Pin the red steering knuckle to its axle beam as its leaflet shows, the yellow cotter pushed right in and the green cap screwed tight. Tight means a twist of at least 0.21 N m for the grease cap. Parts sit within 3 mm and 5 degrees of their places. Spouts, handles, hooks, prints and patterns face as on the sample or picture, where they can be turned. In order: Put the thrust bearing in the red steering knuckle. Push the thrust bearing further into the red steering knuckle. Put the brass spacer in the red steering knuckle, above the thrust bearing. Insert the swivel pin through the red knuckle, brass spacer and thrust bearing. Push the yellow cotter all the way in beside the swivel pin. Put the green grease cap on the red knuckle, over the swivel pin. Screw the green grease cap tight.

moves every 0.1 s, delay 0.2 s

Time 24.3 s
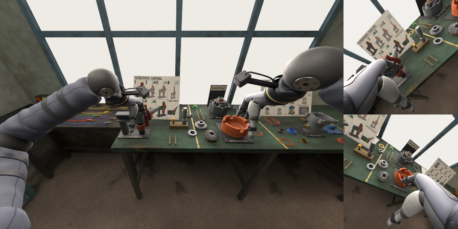C533 R563561330500600500521500598096t515488623i521606624m504606625r487607622l472604602e622542266 L464573350500600500479500402096t515512623i521394624m504394625r487393622l472396602e388558305 E512533

hold
R500498500 L500498500
R500494500e500495500 L500494500e500495500
R500489500e500489500 L500489500e500489500
R500484499e500483500 L500484500e500483500
R500480499e500480500 L500480499e500480500
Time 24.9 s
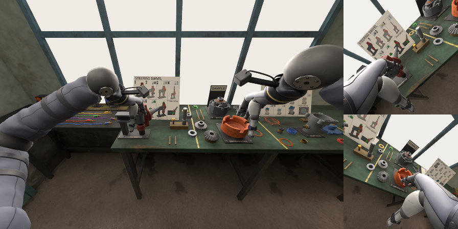C533 R563560330500600500521500598096t515488623i521606624m504606625r487607622l472604602e622542266 L464572350500600500479500402096t515512623i521394624m504394625r487393622l472396602e388559305 E512533

R500476500e499478500 L500475499e501478501
R500477500e499480501 L500477500e501480501
R500479500e500480501 L500479500e501480501
R500478500e500478500 L500478500e500478500
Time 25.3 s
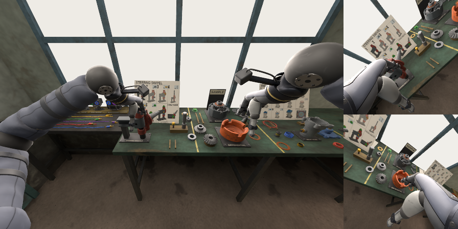C533 R563559330500600500521500598096t515488623i521606624m504606625r487607622l472604602e622542266 L464571350500600500479500402096t515512623i521394624m504394625r487393622l472396602e389559305 E512533

R500478500e500478500 L500478500e500478500
R500478500e500479500 L500479500e500479500
R500480500e500480500 L500481500e500480500
R500480500e500480500 L500480500e500480500
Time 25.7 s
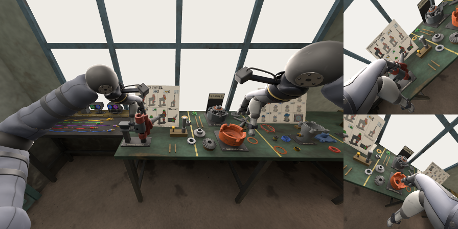C533 R563559330500600500521500598096t515488623i521606624m504606625r487607622l472604602e622542266 L464571350500600500479500402096t515512623i521394624m504394625r487393622l472396602e389559305 E512533

R500481500e500480500 L500480500e500480500
R500480499e500480500 L500479499e500480500
R500481499e500480500 L500481499e500480500
R500479500e500479500 L500479500e500479500
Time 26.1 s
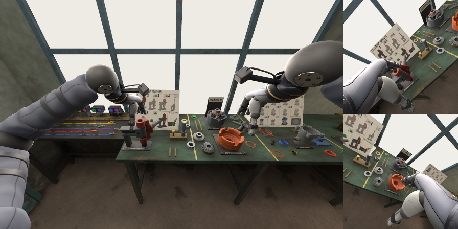C533 R563559330500600500521500598096t515488623i521606624m504606625r487607622l472604602e622542266 L464571350500600500479500402096t515512623i521394624m504394625r487393622l472396602e389559305 E512533

R500478500e500479500 L500479500e500478500
R500479500e500479500 L500479500e500479500
R500480500e500479500 L500480500e500480500
R500479500e500479500 L500479500e500479500
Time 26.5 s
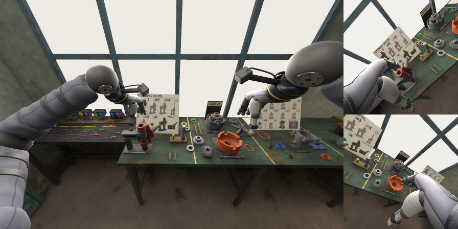C533 R563559330500600500521500598096t515488623i521606624m504606625r487607622l472604602e622542266 L464571350500600500479500402096t515512623i521394624m504394625r487393622l472396602e389559305 E512533

R500480500e500480500 L500479500e500479500
R500480500e500480500 L500480500e500480500
R500482500e501481499 L500482500e499481499
R500486499e501483499 L500486500e499483499
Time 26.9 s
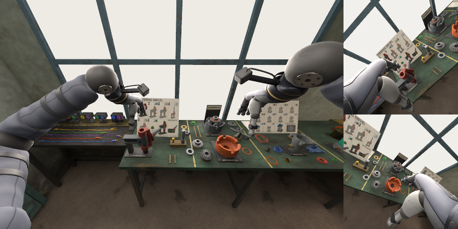C533 R563559330500600500521500598096t515488623i521606624m504606625r487607622l472604602e622542266 L464571350500600500479500402096t515512623i521394624m504394625r487393622l472396602e389559305 E512533

R500492499e501489499 L500492500e499489499
R500497500
hold
L500499500
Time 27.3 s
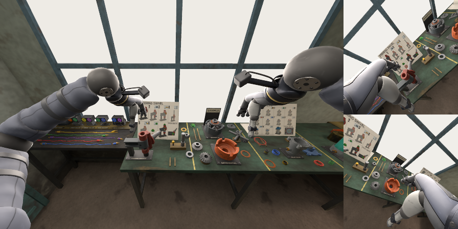C532 R563561330500600500521500598096t515488623i521606624m504606625r487607622l472604602e622541266 L464573350500600500479500402096t515512623i521394624m504394625r487393622l472396602e388558305 E512533

hold
hold
hold
B501500496
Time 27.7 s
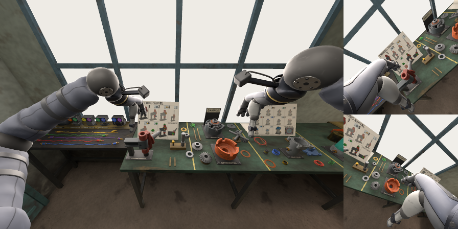C533 R563560330500600500521500598096t515488623i521606624m504606625r487607622l472604602e622541266 L464572350500600500479500402096t515512623i521394624m504394625r487393622l472396602e388558305 E512533

B503500490
B506500483
B508500477
L502500501 B510500472
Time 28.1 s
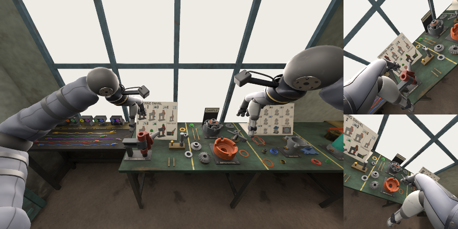C532 R563560330500600500521500598096t515488623i521606624m504606625r487607622l472604602e622541267 L464572350500600500479500402096t515512623i521394624m504394625r487393622l472396602e388558304 E512533

R502500500 B512500466
B513500460
B515499455
B517499450
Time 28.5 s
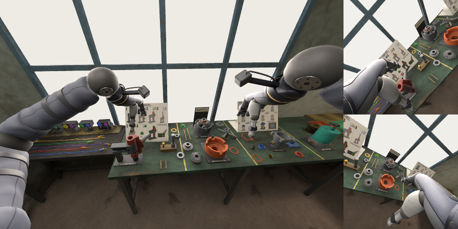C533 R563560330500600500521500598096t515488623i521606624m504606625r487607622l472604602e622541267 L464572350500600500479500402096t515512623i521394624m504394625r487393622l472396602e387558303 E512533

B519499446
B521499441
L501500500 B522499436
B523498432
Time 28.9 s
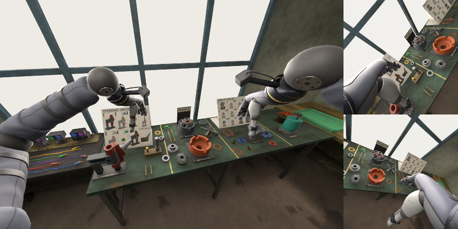C533 R563560330500600500521500598096t515488623i521606624m504606625r487607622l472604602e621541267 L464572350500600500479500402096t515512623i521394624m504394625r487393622l472396602e386558302 E512533

R501500499 B524498429
B526498427
L501500500 B527498424
R501500500 B528498421
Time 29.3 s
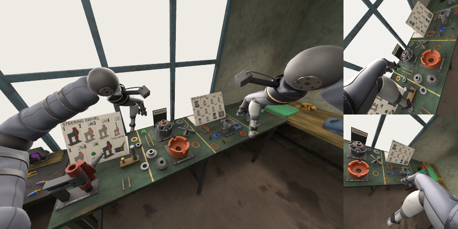C533 R563560330500600500521500598096t515488623i521606624m504606625r487607622l472604602e621541268 L464572350500600500479500402096t515512623i521394624m504394625r487393622l472396602e386558301 E512533

B528498419
B528498417
B529497415
L501499499 B530497415
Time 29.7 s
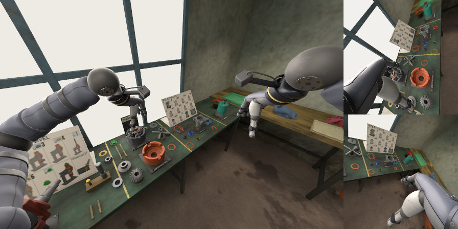C533 R564560329500600500521500598096t515488623i521606624m504606625r487607622l472604602e621541267 L465573350500600500479500402096t515512623i521394624m504394625r487393622l472396602e386558300 E512533

B529497416
B529497417
B529497417
B529497419
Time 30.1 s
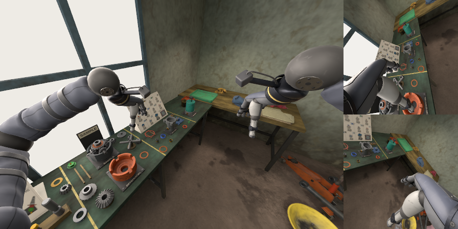C533 R564560329500600500521500598096t515488623i521606624m504606625r487607622l472604602e621541267 L465573350500600500479500402096t515512623i521394624m504394625r487393622l472396602e386558300 E512533

B528497420
B527497422
B527498424
B526498427
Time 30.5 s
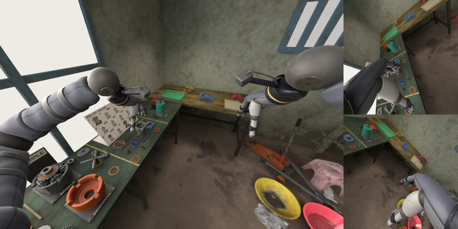C533 R564560329500600500521500598096t515488623i521606624m504606625r487607622l472604602e621541267 L465573350500600500479500402096t515512623i521394624m504394625r487393622l472396602e386558300 E512533

B525498429
B523498431
B522498436
B520498440
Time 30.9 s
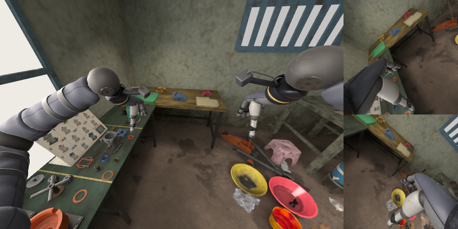C533 R564560329500600500521500598096t515488623i521606624m504606625r487607622l472604602e621541267 L465573350500600500479500402096t515512623i521394624m504394625r487393622l472396602e386558301 E512533

R499499499 B519498445
B517498449
B516498454
L499499499 B514498460
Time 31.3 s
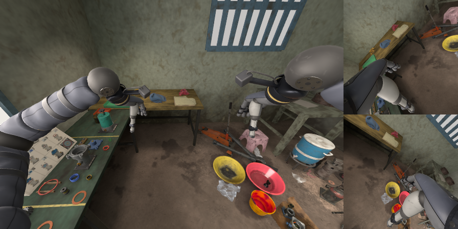C533 R563560330500600500521500598096t515488623i521606624m504606625r487607622l472604602e621541267 L465572350500600500479500402096t515512623i521394624m504394625r487393622l472396602e387558302 E512533

B512499466
R499500500 B510499471
B508499475
L499500499 B505499481
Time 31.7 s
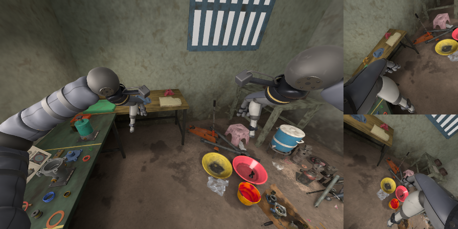C533 R563560330500600500521500598096t515488623i521606624m504606625r487607622l472604602e622541266 L464572350500600500479500402096t515512623i521394624m504394625r487393622l472396602e387558303 E512533

B503499487
R498499499 L498500499
B501499498
B503499505
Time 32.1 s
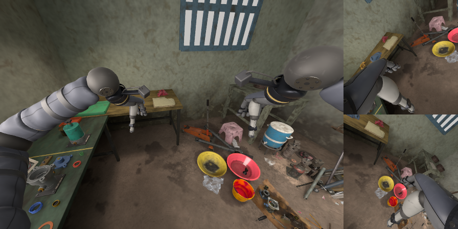C533 R563560330500600500521500598096t515488623i521606624m504606625r487607622l472604602e622541266 L464572350500600500479500402096t515512623i521394624m504394625r487393622l472396602e388558305 E512533

R500500500 B505499512
B507499521
B509499529
B512499536
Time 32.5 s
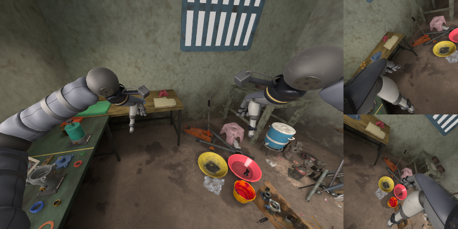C532 R563560330500600500521500598096t515488623i521606624m504606625r487607622l472604602e622541265 L464572350500600500479500402096t515512623i521394624m504394625r487393622l472396602e389558306 E512533

R498500501 L498500500 B514499542
B516500549
B518500557
L499500500 B520500563
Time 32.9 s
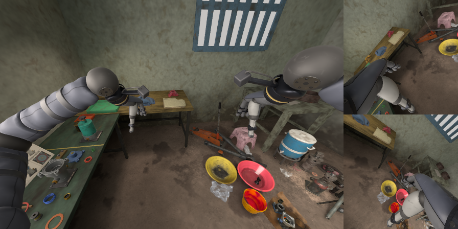C532 R563560330500600500521500598096t515488623i521606624m504606625r487607622l472604602e623541263 L464572350500600500479500402096t515512623i521394624m504394625r487393622l472396602e389558306 E512533

B522501569
B523501575
B525501579
R498499500 B527502582
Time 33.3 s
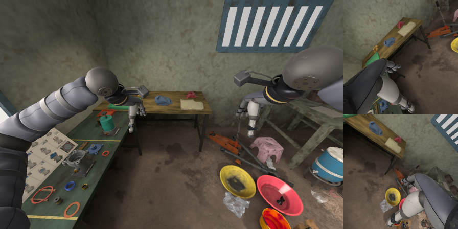C533 R563560330500600500521500598096t515488623i521606624m504606625r487607622l472604602e623541262 L464572350500600500479500402096t515512623i521394624m504394625r487393622l472396602e390558306 E512533

L499500500 B528502587
R499500501 B529503590
B530503592
B530503593
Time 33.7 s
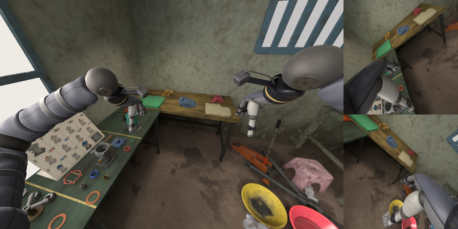C533 R562560330500600500521500598096t515488623i521606624m504606625r487607622l472604602e623541261 L463572350500600500479500402096t515512623i521394624m504394625r487393622l472396602e390558306 E512533

B531504593
B531504593
B532504592
B531504590
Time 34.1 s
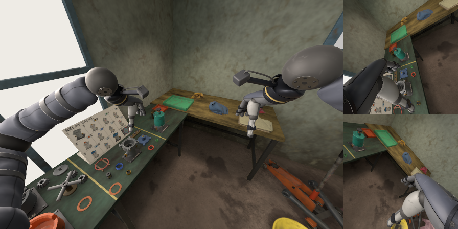C533 R562560330500600500521500598096t515488623i521606624m504606625r487607622l472604602e623541260 L463572350500600500479500402096t515512623i521394624m504394625r487393622l472396602e390558307 E512533

B531504589
B531504586
B531504584
B530504581
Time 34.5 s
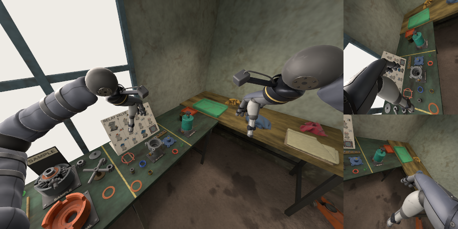C533 R563560330500600500521500598096t515488623i521606624m504606625r487607622l472604602e623541260 L463572350500600500479500402096t515512623i521394624m504394625r487393622l472396602e390558306 E512533

B528504577
B527503572
B526503568
B525503565
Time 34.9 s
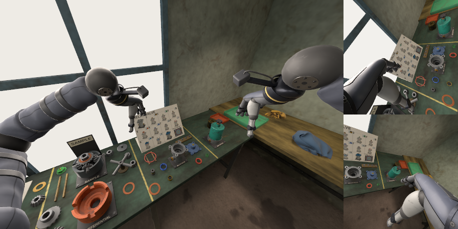C533 R563560330500600500521500598096t515488623i521606624m504606625r487607622l472604602e623541261 L463572350500600500479500402096t515512623i521394624m504394625r487393622l472396602e390558306 E512533

R501500499 B523503562
L500500500 B521503557
B520503553
B518503547
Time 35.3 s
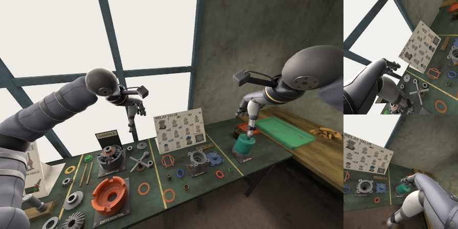C533 R563560330500600500521500598096t515488623i521606624m504606625r487607622l472604602e623541262 L463572350500600500479500402096t515512623i521394624m504394625r487393622l472396602e389558305 E512533

L501499499 B516502541
B513502536
B511502532
B509502527
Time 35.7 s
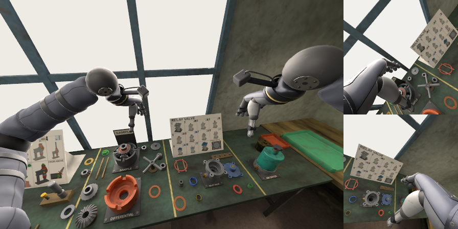C533 R563560330500600500521500598096t515488623i521606624m504606625r487607622l472604602e623541263 L464572350500600500479500402096t515512623i521394624m504394625r487393622l472396602e389558305 E512533

L500500499 B507502520
R501500499 B505502514
R502500498 L502500499 B503502508
L502499499
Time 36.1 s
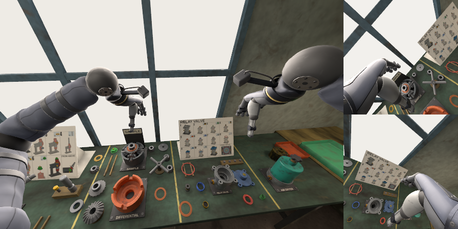C533 R563560330500600500521500598096t515488623i521606624m504606625r487607622l472604602e623541265 L464572350500600500479500402096t515512623i521394624m504394625r487393622l472396602e389558305 E512533

hold
hold
hold
hold
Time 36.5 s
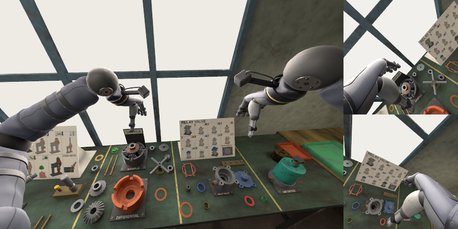C533 R563560330500600500521500598096t515488623i521606624m504606625r487607622l472604602e622541266 L464572350500600500479500402096t515512623i521394624m504394625r487393622l472396602e388558305 E512533

hold
hold
hold
B500500500 E501500
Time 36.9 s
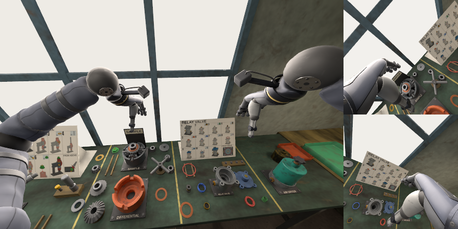C533 R563560330500600500521500598096t515488623i521606624m504606625r487607622l472604602e622541266 L464572350500600500479500402096t515512623i521394624m504394625r487393622l472396602e388558305 E512533

E515503
E541508
E575514
E606519
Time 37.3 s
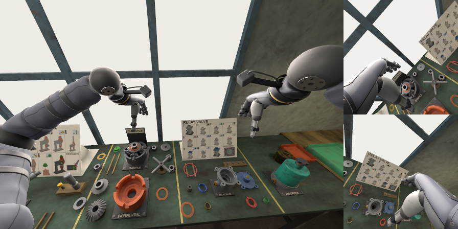C533 R566560328500600500524500597096t515488623i521606624m504606625r487607622l472604602e623541262 L468572351500600500476500403096t515512623i521394624m504394625r487393622l472396602e391558308 E513533

E628523
E637525
E631524
E611520
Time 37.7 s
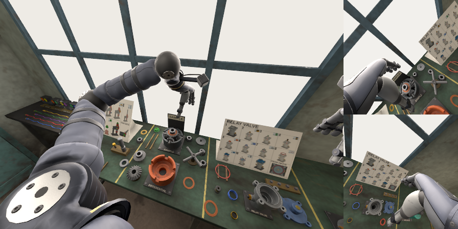C538 R603558289500600500564500577096t515488623i521606624m504606625r487607622l472604602e626539205 L524570353500600500436500423096t515512623i521394624m504394625r487393622l472396602e436556348 E539538

E580514
hold
hold
hold
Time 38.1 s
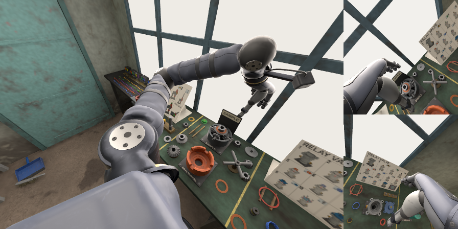C542 R619557238500600500591500541096t515488623i521606624m504606625r487607622l472604602e602538152 L576569329500600500409500459096t515512623i521394624m504394625r487393622l472396602e496554364 E566543

hold
hold
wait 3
Re500500500 Le507511498
Le511520497
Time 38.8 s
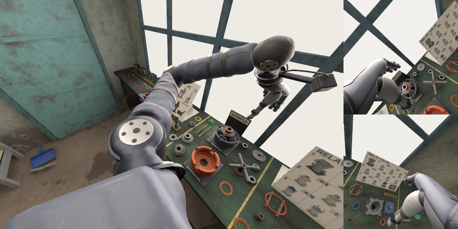C543 R619557233500600500593500537096t515488623i521606624m504606625r487607622l472604602e599538148 L581569326500600500407500463096t515512623i521394624m504394625r487393622l472396602e501554364 E568543

Le514523495
Le516523493
Le515523493
Le515523492
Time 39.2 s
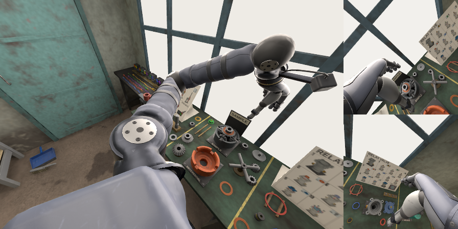C543 R619557233500600500593500537096t515488623i521606624m504606625r487607622l472604602e599538148 L581569326500600500407500463096t515512623i521394624m504394625r487393622l472396602e505561363 E568543

Le512517493
hold
hold
hold
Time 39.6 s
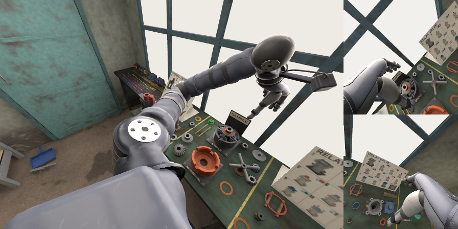C543 R619557233500600500593500537096t515488623i521606624m504606625r487607622l472604602e599538148 L580569326500600500407500463096t515512623i521394624m504394625r487393622l472396602e511570360 E568543

hold
Lm500502500
Li498500500m500519499r500511501l500502501
Li496500500m500544485r500542494l502524507
Li495500500m501555462r502564467l506554496
Lm502542456r503552448l507562468
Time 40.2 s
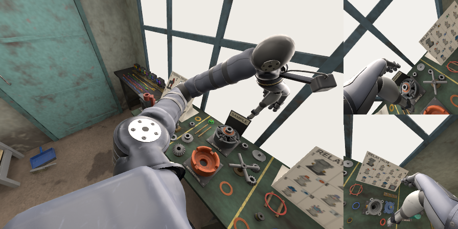C543 R619557233500600500593500537096t515488623i521606624m504606625r487607622l472604602e599538148 L581569326500600500407500463096t515512623i521394624m504399625r488395622l472396603e511571360 E568543

Li498500500m502518468r502524453l504538454
Ll501512464
Lm501501494l500500484
Lm500501496r500500498l501500495
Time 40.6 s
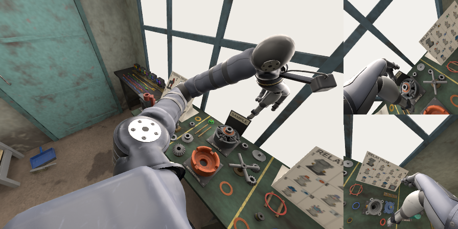C543 R619557233500600500593500537096t515488623i521606624m504606625r487607622l472604602e599538148 L581569326500600500407500463071t515512623i516396624m506456582r490461574l478462577e511570360 E568543

Le503505498
Lm500500498r500499499l501500498e508511495
Ll500500499e510513493
L500502501t500493502i500507502e508515493
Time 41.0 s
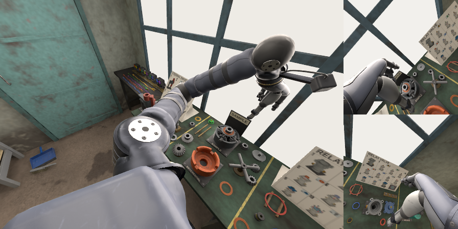C543 R619557233500600500593500537096t515488623i521606624m504606625r487607622l472604602e599538148 L581569326500600500407500463072t515512623i516394624m506457575r490460567l479461561e512571359 E568543

L500507505500498499500t500488501i500511501e500515496
L501517512499496498500t500489501i500512501
L501527521498493496500t500491500i500508500
L501535527497490495500t500490501i500511501m500500499r500500499l501499499
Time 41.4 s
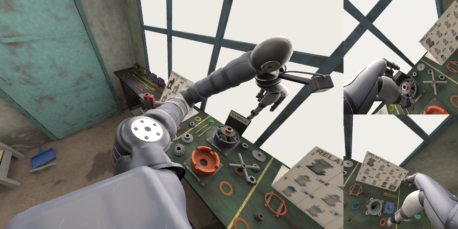C543 R619557233500600500593500537096t515488623i521606624m504606625r487607622l472604602e599538148 L581570327500600500408500462062t515506625i516401626m506457574r490460566l478461560e514577357 E568543

L502540530497489494500t500498500i500503500m499500500r500501500
L503543531497488494500t500491500i500509500r500500499
L502544531496486493500t501477498i501522498m500500497r500500497l500500498
L500543529496485492500t500501500i500497500m501500500r500500501l500500501
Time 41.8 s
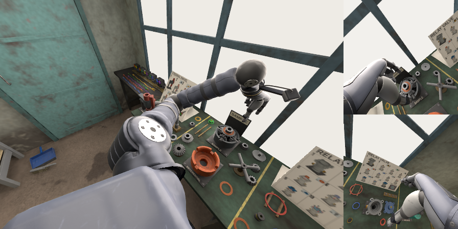C543 R619557233500600500593500537096t515488623i521606624m504606625r487607622l472604602e599538148 L582584337508600496414505450045t515495625i516413626m506456574r490460566l479461559e501586358 E568543

L495540526496485492500i499490500r500500501
L489537522496484492500t499514500m500500502l500500501
L481533517496483492500
L473531513496484492500
